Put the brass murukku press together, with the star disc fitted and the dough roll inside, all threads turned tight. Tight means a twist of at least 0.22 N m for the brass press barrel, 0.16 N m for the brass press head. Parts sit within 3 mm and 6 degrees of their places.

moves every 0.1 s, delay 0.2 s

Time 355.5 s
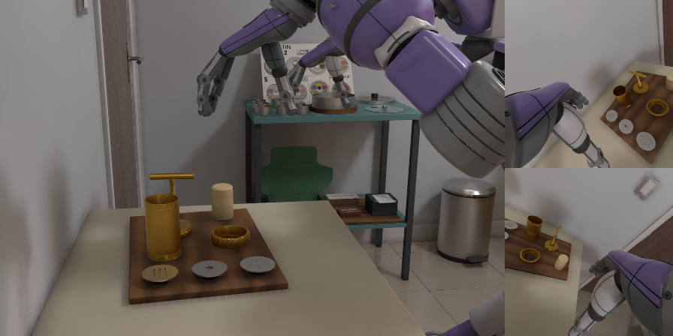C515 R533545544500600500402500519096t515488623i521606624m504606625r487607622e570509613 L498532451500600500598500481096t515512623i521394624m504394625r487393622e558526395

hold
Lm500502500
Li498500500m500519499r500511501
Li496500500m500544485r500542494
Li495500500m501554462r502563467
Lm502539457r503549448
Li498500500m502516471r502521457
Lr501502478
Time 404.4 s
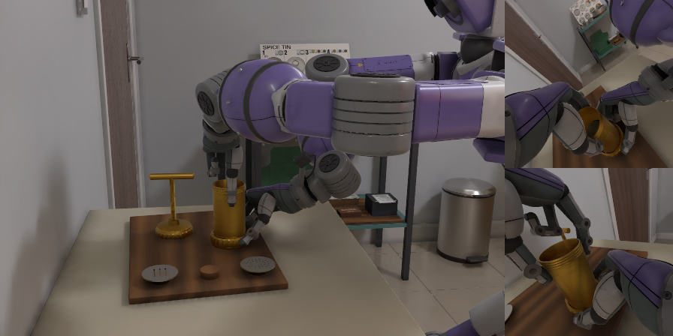C515 R490600500436563456444501583044t515507625i515586625m506545563r490543556e540537565 L489580499500600500494500400051t517488625i525422625m506422626r490458556e532531422

L501500501500545500500
L501499501500533500500t499470494m500515496r499499499
L501499500499517500500
hold
hold
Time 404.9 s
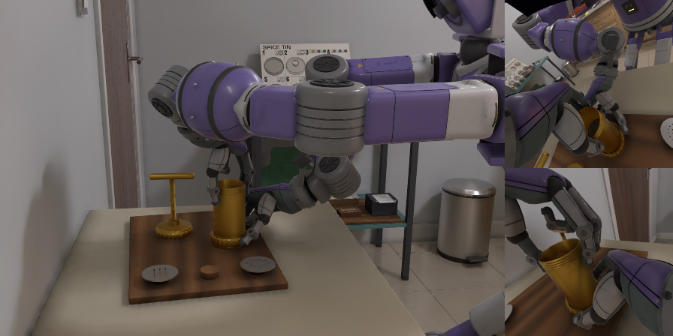C515 R490600500436563456444501583044t515507625i515586625m506545563r490543556e540537565 L489580499500600501426501433051t517488625i525422625m506422626r490457556e524533440

L500500501499501500500t499478497i498510499m500511498
Lt500494500i499503500m500503500
Lt500501500i500499500m500499500
L500500500499499500500t500501500i500499500
L500500500499491500500t499501500i500498500m500498500
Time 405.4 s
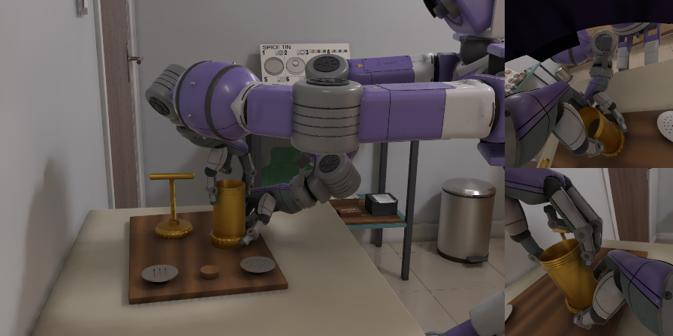C515 R490600500436563456444501583044t515507625i515586625m506545563r490543556e540537565 L489580500500600501424500435053t517490625i524421626m506421626r489457555e524533441

L500500500500480500500t499501500i500498500m500498500
L499500499500464500500t499504500i500494500m500493500r500501502e513497464
L499500499500451500500t499505500i500493500r501502506
L499500499500444499500t499503500i499495500r501502507e522491455
L500500500501444499500t499500500r500502506
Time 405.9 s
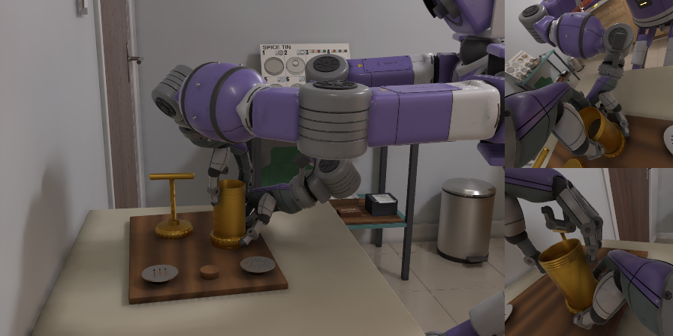C515 R490600500436563456444501583044t515506625i515586625m506545563r490543556e540537565 L489580500500600500445500416061t516493625i525417626m506417626r489457556e527533433

L500499500501449500500t500498500r500501505e520481470
L500500500501454501500
L500500500500457500500
L500500500500459499500e505482497
L500500500500458499500e500480505
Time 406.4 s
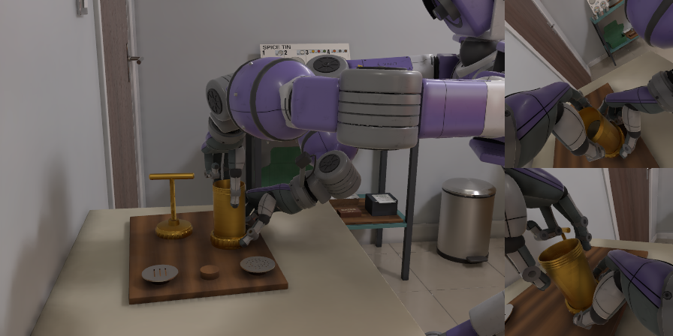C515 R490600500436563456444501583044t515506625i515585625m506545563r490543556e540538565 L488580499500600500542500409066t515494625i524413626m506413626r490460565e537524415

L499500500500455500500
L499500500500452500500
L499500500500448500500e485489527
L499500499500445500500
L499500499499443501500
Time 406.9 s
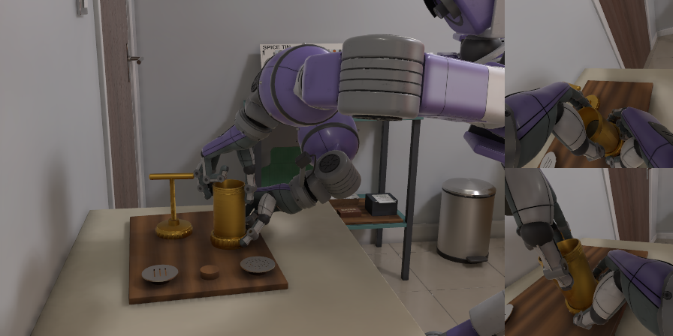C515 R490600500436563456444501583044t515506625i515585625m506545563r490543556e540537565 L488580499501600500591499460066t515494625i524413626m506413626r490460566e536518419

L499500499499442500500e480495550
L500500500499443500500
L501500500499442499500e487498550
L502501500499442499500e493489551
L502500500499442499500e498484550
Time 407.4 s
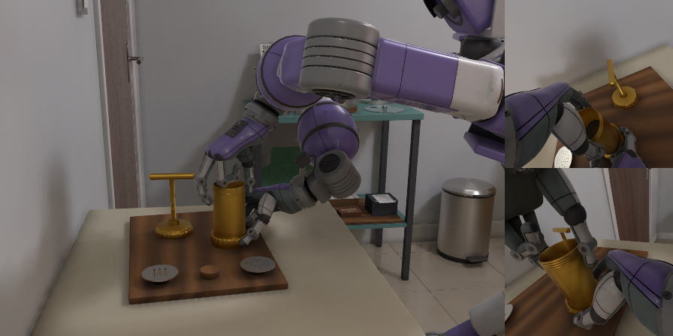C515 R490600500436563456444501583044t515506625i515585625m506545563r490543556e540537565 L488579499499600501578500563066t515494625i524413626m506413626r490460566e525515445

L501499501500447499500e499492541
L501500501500459499500e500498529
L500500500500473500500e501497519
hold
L500500500500497500500
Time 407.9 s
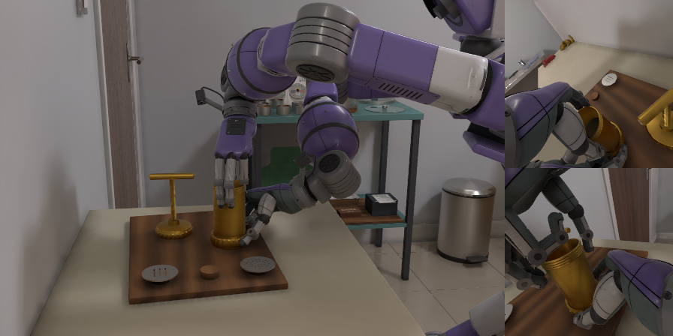C515 R490600500436563456444501583044t515506625i515585625m506545563r490543556e540538565 L489580499500600501504499600066t515494625i524413626m506413626r490460566e525511462

hold
hold
Lt500497500i500504500m500505500
hold
Li500504500m500505500
L500500500500502500500t499497500i500504500m500506500
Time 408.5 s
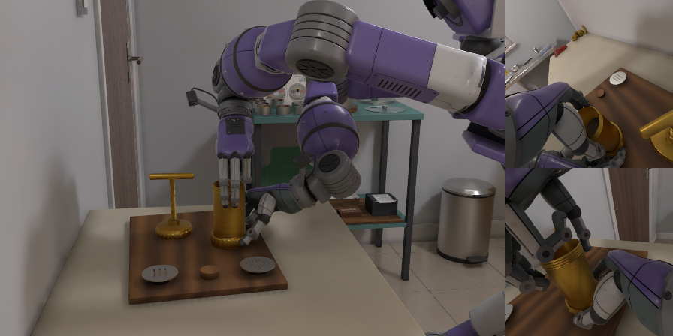C515 R490600500436563456444501583044t515506625i515585625m506545563r490543556e540537565 L489579499500600500493500600062t516493625i524415626m506416626r490460566e525510465

L499500500500512500500i500505500m500506500
L499500500500523500500t500497500i500505500m500501499
L499500500500537500500t500501500i500500499m500502499e505486482
L499500501500549500500t501490499i500504499m500507498r500500499
L500501501500555500500t501478497i499510499m500513497r500500497
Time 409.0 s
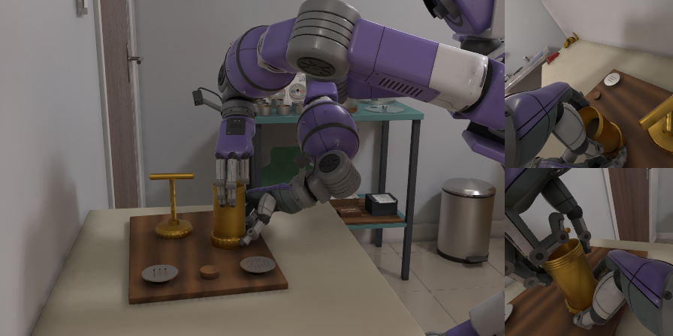C515 R490600500436563456444501583044t515506625i515585625m506545563r490543556e540537565 L489580499500600500510500600055t515490625i524420626m506420626r490460566e525509462

L500500501501557500500t502471495i499514499m500516496e506502453
L499500501501556500500t501473495r500500497
L499500501501556500500t501471494i499516497m500518495r500500497e510516447
L500500501500556500500i498515498
L500500501500555500500r500500497
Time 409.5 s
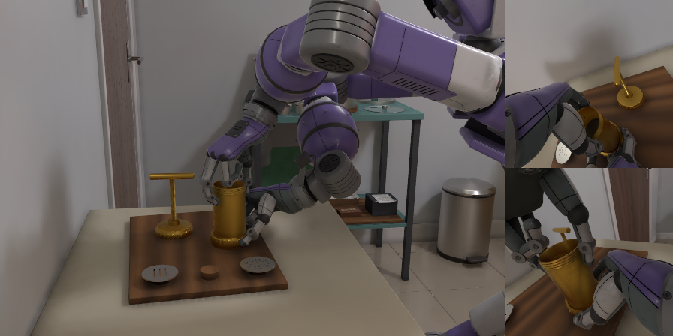C515 R490600500436563456444501583044t515506625i515585625m506545563r490543556e540537565 L488580499500600500587500550052t515488625i524421625m506421625r490460563e529506442

L500500501500553500500e518510460
L500500500501553500500r500499497
L500500500501548500500e512506479
L500500500501543500500
L500500501500538500500m500517496r500499499
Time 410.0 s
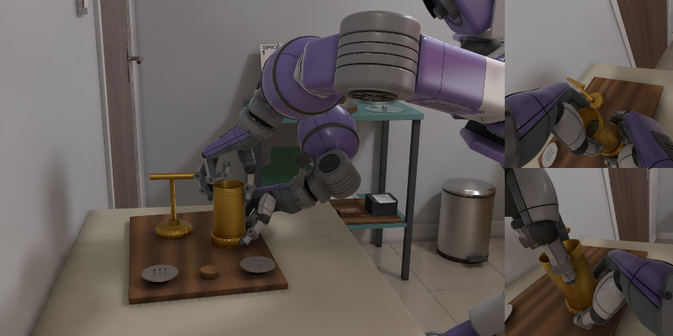C515 R490600500436563456444501583044t515506625i515585625m506545563r490543556e540537565 L488580499500600500585500447051t515488625i524422626m506422625r490459558e538514417

L500500501500538500500e496524497
Re500500500 L500500501500540500500e492536500
L500500500500543500500r500499499e489538507
L500500500500546500500
L500500500500551501500
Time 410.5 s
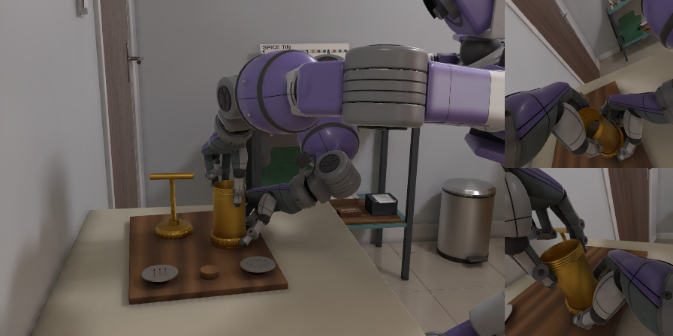C515 R490600500436563456444501583044t515506625i515585625m506545563r490543556e540537565 L489580500501600500529500404051t515489625i524422626m506422626r490458556e535527417

L500500500500554501500
L500500500500555500500e477506548
L500500500500546500500
L500500500499533501500
L500500500499519501500
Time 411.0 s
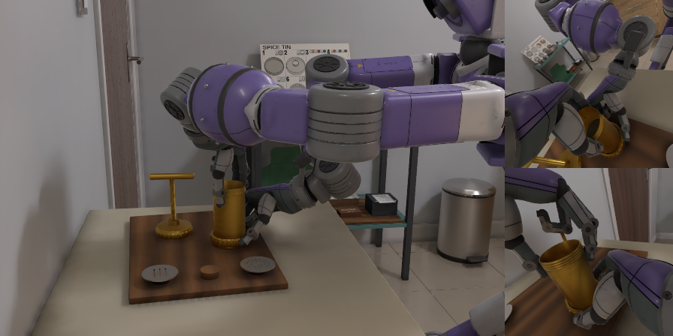C515 R490600500436563456444501583044t515506625i515585625m506545563r490543556e540538565 L489580499501600501442501419051t516488625i524422626m506422626r490457556e526533435

hold
L500500500
hold
Lt499477496i499510498m500512497
L500500500500501500500t500492499i500504499m500504499
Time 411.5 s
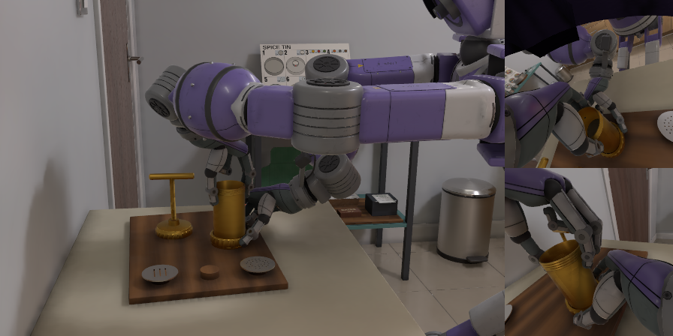C515 R490600500436563456444501583044t515506625i515586625m506545563r490543556e540537565 L489580499500600501425501434051t516488625i524422626m506422626r490457556e524533440

Lt500501500i500499500m500499500
Lt500501500i500499500m500499500
L500500500499499500500t500501500i500498500m500498500
L500500500499491500500t500501500i500498500m500498500
L499500500500480500500t500504500i500494500m500493500r500501502e506497480
L499500500500464500500t499506500i500493500m500492500r500501505
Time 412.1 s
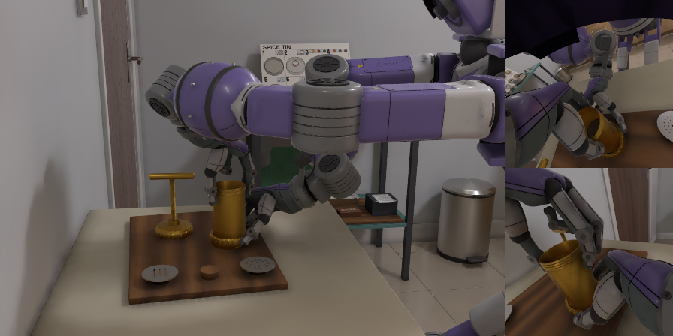C515 R490600500436563456444501583044t515506625i515586625m506545563r490543556e540538565 L489580499500600500425500434056t516491624i524420625m505420626r490457556e524533441

L499500500500450500500t499503500m501495499r500501505
L499500499500444500500t499499500r500501506e524492453
L500499500501443500500r500501505
L500499500501448500500r500501504e520478471
L500500500501455500500
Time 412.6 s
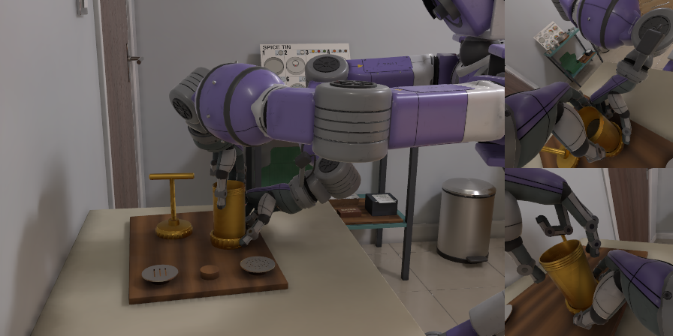C515 R490600500436563456444501583044t515506625i515586625m506545563r490543556e540537565 L488580499500600499493499400067t515495624i524412625m506413625r490459563e533529419

L499500500501457500500r500500501
L500501500501458500500r500500501
L500500500500459500500
L500500500500456500500e494497509
L499500500500451500500
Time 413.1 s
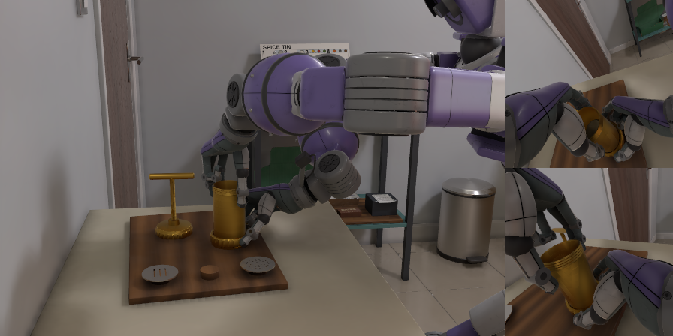C515 R490600500436563456444501583044t515507625i515586625m506545563r490543556e540537565 L488580499500600500567500426067t515494624i524412625m506413625r490460566e537521415

L499500500500448500500
L499499500500445500500e480492537
L499500500500444500500
L499500499499442500500e480496548
L500501499499441500500
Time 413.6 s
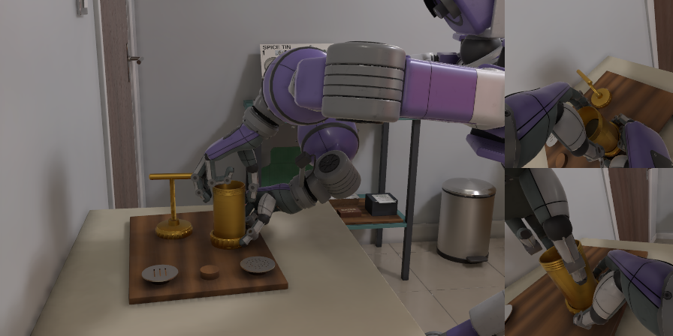C515 R490600500436563456444501583044t515506625i515586625m506545563r490543556e540537565 L488580499500600501600500507067t515494624i524412625m506413625r490460566e529519430

L501500500499443499500e488491551
L502500500499443499500e494479553
L501499500499443499500e499475553
L500499500499447500500e501484545
L500499500500457500500e501493532
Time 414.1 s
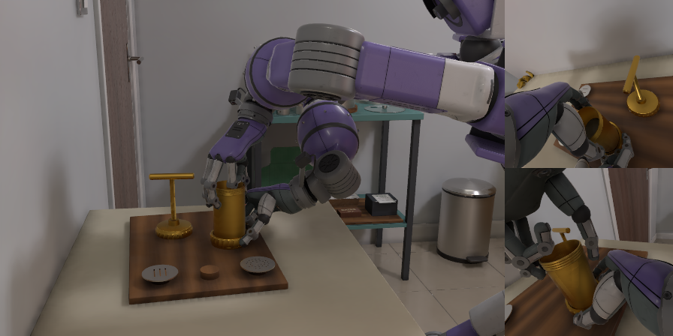C515 R490600500436563456444501583044t515507625i515586625m506545563r490543556e540537565 L488580499500600501553499585067t515494624i524412625m506413625r490460566e524515451

L500500500500472500500e501497520
L500500500500486500500
hold
hold
Lt500499500i500502500m500502500
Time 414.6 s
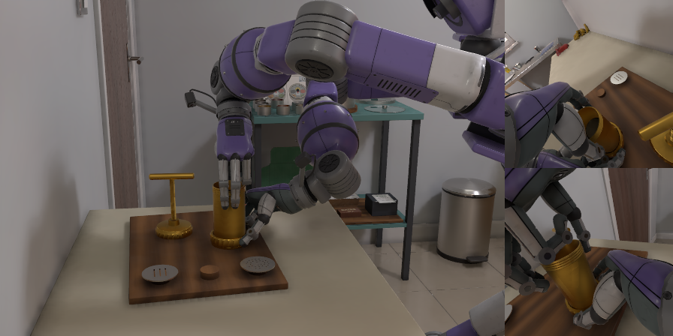C515 R490600500436563456444501583044t515507625i515586625m506545563r490543556e540537565 L489580499500600500489500599067t515494624i524412625m506413625r490460566e525510465

L500500500500501500500t500495500i500505500m500505500
hold
L500500500500503500500t500496500i500505500m500505500
L500500500500512500500t500496500i500505500m500505500
L500500500500523500500t500501500i500505500m500505500
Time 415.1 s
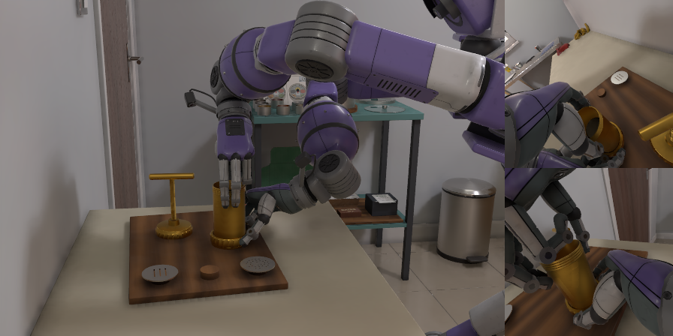C515 R490600500436563456444501583044t515506625i515586625m506545563r490543556e540537565 L489580499500600500491500600057t515490624i524418625m506418625r490460566e525510465

L499500500500538500500t500499500i500501500m500501500e505486481
L499500500500550500500t500488499i499505499m500504499r500500499
L499501500500557500500t501476497i499510499m500509498r500500497
L499501500501556500500t502470494i499514498m500513497e506500454
L500500500501557500500r500500497e507512445
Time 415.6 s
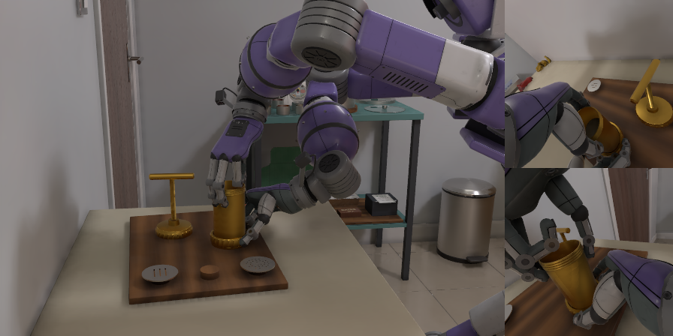C515 R490600500436563456444501583044t515507625i515586625m506545563r490543556e540537565 L488580499500600500559500581053t515488624i524420625m506421625r490460565e527505454

L499500500500557500500t502470494i498516498m500515497r500500497
L499500501500557500500r500500497
L499500501500557500500r500500497e518510452
L500501500501553500500r500499497
L500501500501549500500
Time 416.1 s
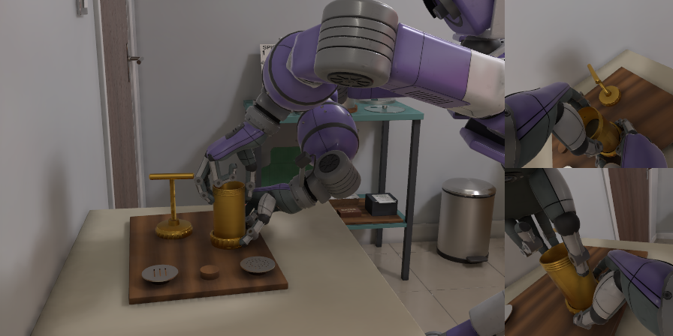C515 R490600500436563456444501583044t515507625i515586625m506545563r490543556e540537565 L488580499500600500600500490051t515488625i524421625m506421625r490460560e533510427

L500501501500545500500e511506480
L500501501500542500500r500499498
L500500501500539500500
L499500501500539500500e497524495
L499500501500540500500e493538497
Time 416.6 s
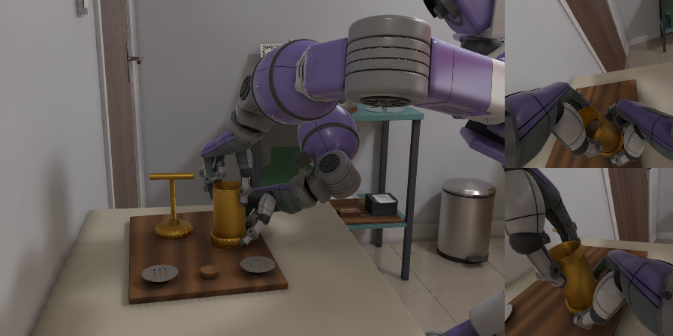C515 R490600500436563456444501583044t515506625i515586625m506545563r490543556e540537565 L489580499500600500562499422051t515488625i524421626m506421625r490458557e538515416

Re500502500 L500500501501541500500e490542504
L500500500501542500500e488535512
L500500500500541500500
L501500501500535500500t499469493i499515497r500499499
L501500501500526500500
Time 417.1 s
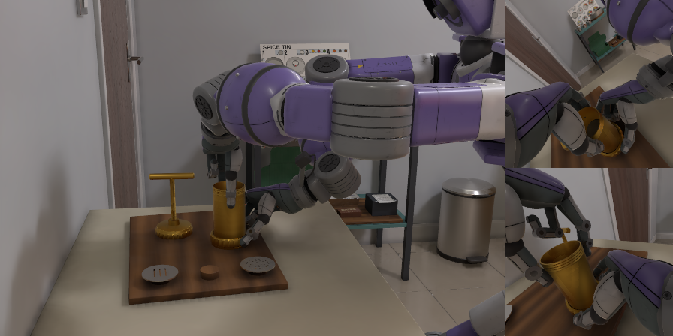C515 R490600500436563456444501583044t515507625i515586625m506545563r490543556e540538565 L488580499500600501502501400051t517488625i524421626m506422625r490458556e534529418

L501500501500516500500
L500500501
hold
hold
L501500501499516501500
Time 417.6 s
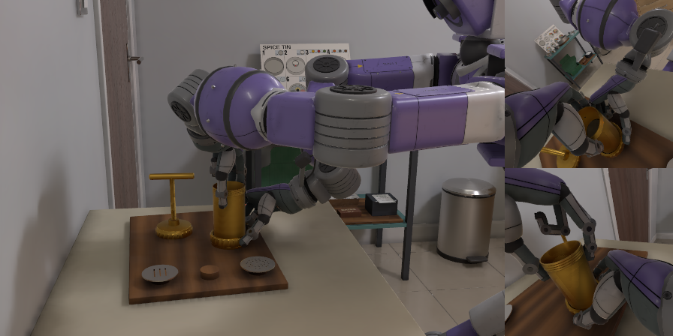C515 R490600500436563456444501583044t515507625i515586625m506545563r490543556e540538565 L489580499500600501471501404051t516488624i525422625m506422625r490457555e530533425

L501500500499529501500
L500500501500523500500
hold
Lt495470494
hold
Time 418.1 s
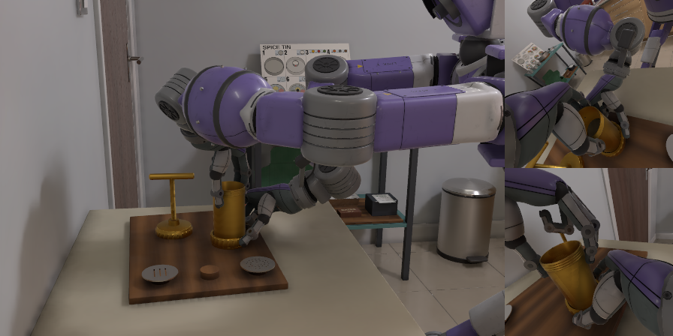C515 R490600500436563457445501583044t516506625i514585625m506545563r490543556e540538565 L488580500500600501447501415051t519488624i524421625m506422626r490457555e527535432

L501500500t494470494m501513496
hold
L501500500500506500500t493469493
L501500500500513500500e495496513
L501500500500514499500
L500500500500509499500
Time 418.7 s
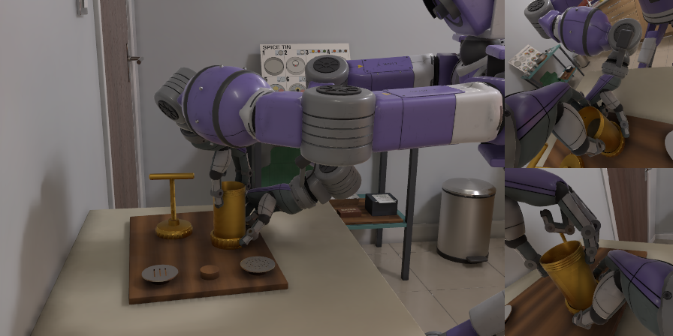C515 R490600500435563457445500583044t516506625i514585625m506545563r490543556e540538565 L489580500500600501443500418051t519488624i524422625m506422625r490457555e527535433

L501500500500504500500t492469493i499514498
hold
Lt491469493
Rt499515499i502484499 Lt495484498i499507499m501507498
Rt499500500i500500501 Lt501500500i499500500m500501500
Rt500499500i500501500 Lt500501500i500499500m500499500
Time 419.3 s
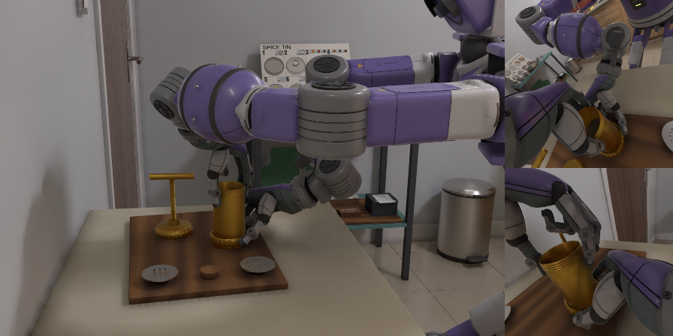C515 R490600501435563457445500584044t516506625i514585625m506545563r490543556e540538564 L489580500500600500436500424051t518488624i524422625m505422625r490457555e525534436

Rt500499500i500501500 L500500500500502500500t500501500i500498500m500498500
Rt500498500i500501500 Lt499500500i501497500m500497500
R500500500500500500500t500497500i500502500 Lt499501500i500497500m500497500
Rt500495500i501506500m500499504r500499504 L500497500t498505500i500493500m500492500r500502504
Rt499497500i501505500m500499506r500499505 L500491500t496505500m501493500r500501505
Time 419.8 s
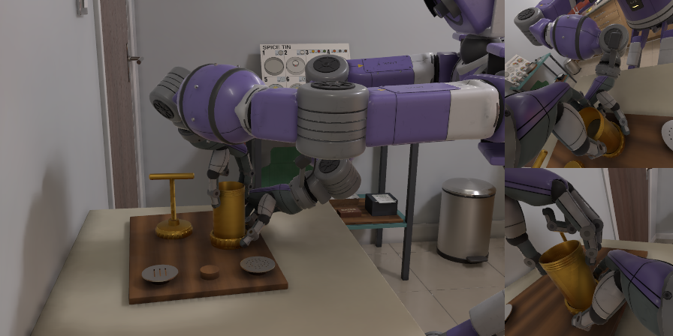C515 R490600500436563456444501583049t516503625i513589625m506545563r490543556e540538565 L489580500500600501434500425058t519492625i524418625m505419625r490457555e525534437

R500497500499500501500t499499500i501503500m500500506r500499505 L494483502500496500500t497502500m501496500r500501505
R500493500498500503500i501500500m500500506r500499505 L484475506500487500500t498499500r500501506
R499487500497500505500t500501500m500500505r500499505 L470472512500476500500t499498500r500501505
R499482500496500507500m500499504r500499504 L456475518500465500500r500501504
R500480500494500508500m500500502 L451480520500461500500e495485523
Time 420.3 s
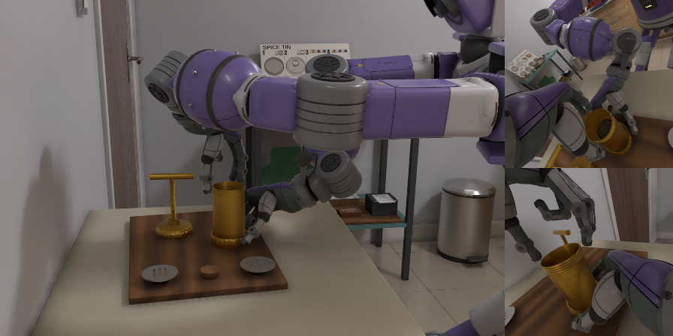C515 R490597500433560455444500583053t515500625i515593625m506544572r490541564e540537565 L482571502500600500449500414067t515495625i524413625m506413625r490459564e524530440

R500478500494500509500e500493505 L454483519500463500500e496485524
R500481500495499508500e500491503 L464486514500471500500
R499484500496499506500e501495503 L476490509500480501500
R500491500497500504500e500498502 L486496505500489501500
R500496500e500500501 L494498502500495501500
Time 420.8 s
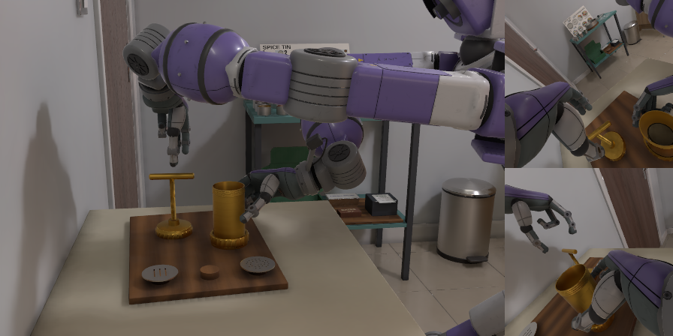C515 R490587500427546450444500583052t515501625i515593625m506544574r490540566e541534568 L462563510501600500502500400067t515494625i524413625m506413625r490460566e523524451

hold
hold
hold
hold
Rt500502500i500496500 L500505500500501500500t500498500i500503500m500503500
Rt500504500i500494500 L501511501t500492500i500509500m500508500
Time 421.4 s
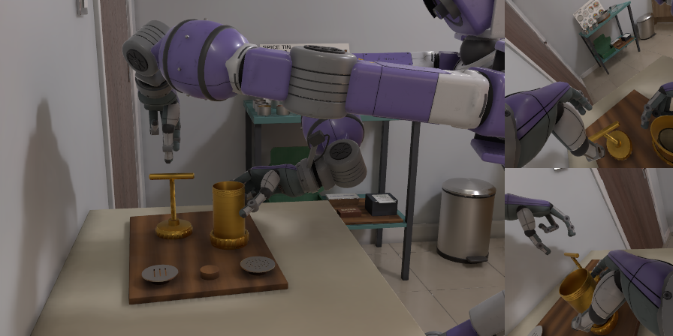C515 R490585500426544449444500583052t515501625i515593625m506544574r490540566e541534568 L461562511500600500507500400067t515494625i524413625m506413625r490460566e523523451

Ri500494500 L501520501t500489500i500512500m500512500
Rt500504500i500494500 L501525500t500489500i500512500m500512500
Rt500504500i500494500 L500522500t500490500i500505500m500505500
Ri500494500 L500514500t500497500i500505500m500505500
Rt500503500i500495500 L500507500t500497500
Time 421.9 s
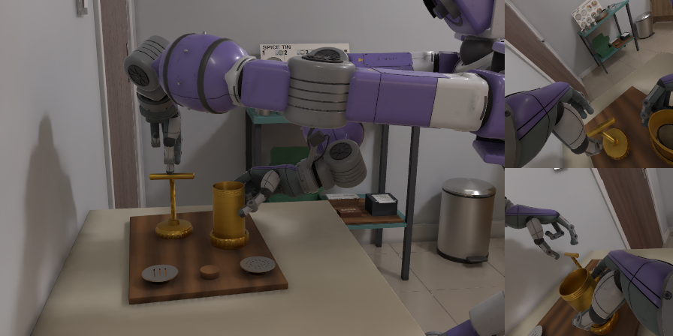C515 R490586500426544449444500583045t515505625i515586625m506544574r490540566e541534568 L461570511500600500506500400044t515484625i524425625m506425625r490460566e522527450

Rt500503500i500495500 Lt500498499m500502499
Rt500503500i500501500 Lt500489498i499505499m500505498r500500498
Rt500504500i500501500 Lt500498500i500501500m500501500r500500501
Rt500505500i500492500 Lt500495500i500503500m500503500r500500499
Rt501516499i502481498m500500497r500500498 Lt500500501i500503501m500502501r500500501
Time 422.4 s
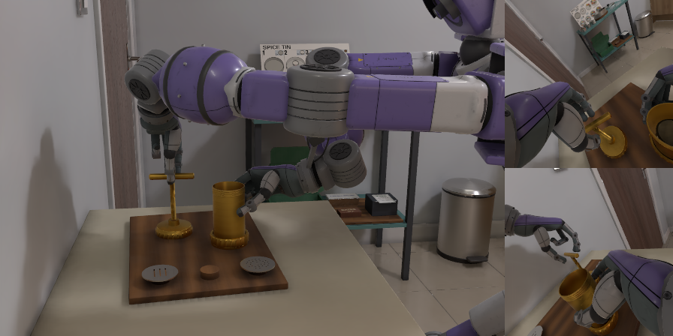C515 R490586500426544449444500583038t515509625i515581625m506544574r490540566e541534568 L461574511500600500506500400030t515476624i524431625m506431624r490460565e522529450

Rt502527496i503471494r500500497 Lt500497500i500504500m500504500
Rt502529495i503471493m500500497r500500497 Lt500497500i500505500m500504500
Rt502530494i503470493m500500497r500500497 L500500500t500496500i500506500m500504500
Rm500500497r500500497 Lt500496500i500505500m500504500
Rm500500497r500500497 Lt500496500i500506500m500504500
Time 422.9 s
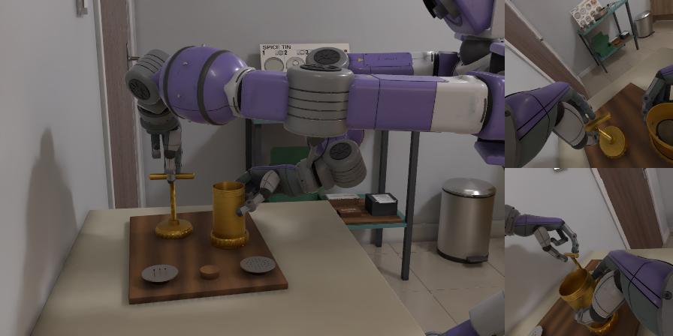C515 R490586500426544450444500583035t515512625i515579625m506544570r490540563e541534568 L461574511500600500506500400019t515471624i524437625m506436625r490460566e522529450

Ri504470492m500500497r500501497 Lt499496500i500506500m500504500
Lt499496500i500501499m500504500
Rm500500497r500501498 Lt500501500m500504500
Lt500498499i499503499m500501500
Rm500501498r500501498 Lt501490497i499508499m500503498r500500499
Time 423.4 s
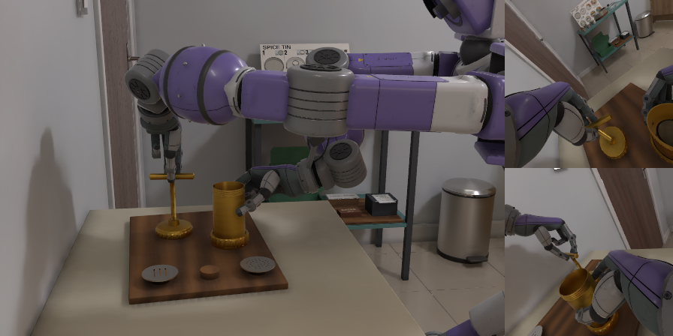C515 R490586500426544450444500583035t515512625i515579625m506544566r490541558e541534568 L461574511500600500506500400010t515467625i524442625m506441625r490460566e522529450

Lt502482494i498510497m500506496r500500497
Lt502479493i498511496m500508496
L500499500t502480493r500500497
L500494500r500500497
L500487500r500500497
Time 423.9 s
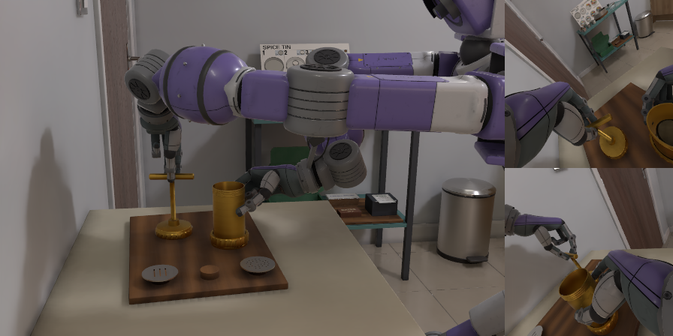C515 R490586500426544450444500583035t515512625i515579625m506545563r490542556e541534568 L461574511500600500506500400007t515465624i524444625m507443624r490460563e522529450

L500472500m499508496r500500497
L500459501
Re500501500 L501447501t503481493r500499497e502471510
L503442500499497500500e505468509
L507451496499485500500e508472484
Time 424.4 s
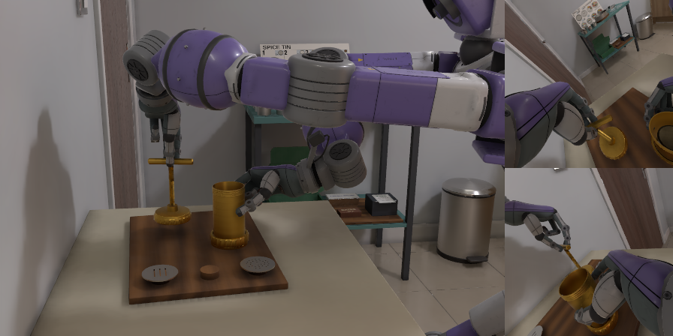C515 R490586500426544450444500583035t515512625i515579625m506545563r490542556e541534568 L461561511500600500506500400007t515465624i524444626m507442625r490460559e523521453

L513462494500474500500r500499499e513475461
L518477491500465500500e519475450
L521488491501458500500
L523497491501454500500i497511496r500499499
L524500491501454499500e518483475
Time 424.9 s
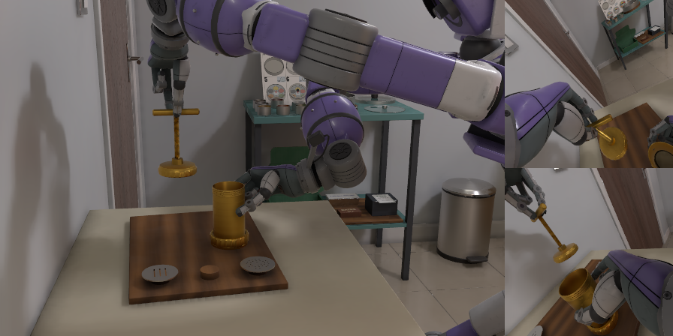C515 R490586500426544450444500583035t515512625i515579625m506545563r490542556e541534568 L466541509500600499537499407007t515465624i524444626m507442625r490458556e528510441

L524500492500455499500e509494487
L523499492500453500500e502499497
L522498492500453500500e497500506
L522498492500454500500e494498514
L520499492500457499500e493497518
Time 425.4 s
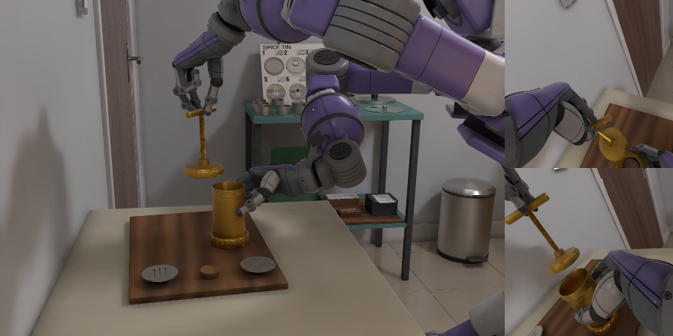C515 R490586500426544449444500583035t515512625i515579625m506545563r490542556e541534568 L479541503499600500596501473007t515465624i523444626m507443625r490457555e535503429

L518499492500461499500e495494518
L514500494500471499500e497493516
L510500497499481499500
L506500499499490499500
hold
